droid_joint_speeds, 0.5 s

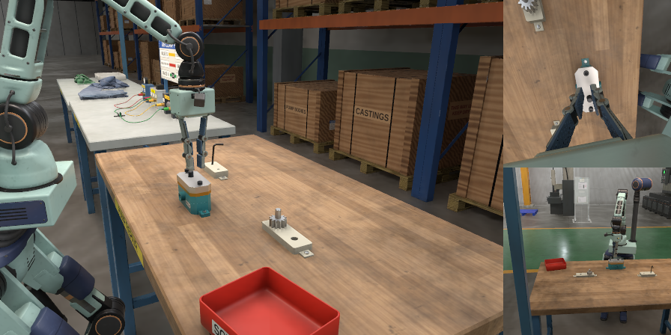R joints 1 11 -3 115 0 54 62, 436 -34 129, 0 -1 -100, -92 -39 0, 18. Torso joints 324. Base. Camera 373 -1008 431, 20 93 -31, 98 -21 0

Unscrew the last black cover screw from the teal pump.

[-0.16, 0.05, -0.28, -0.04, 0.08, 0.00, 1.91, 0.87, 0.000, 0.000, 0.000, 0.000]
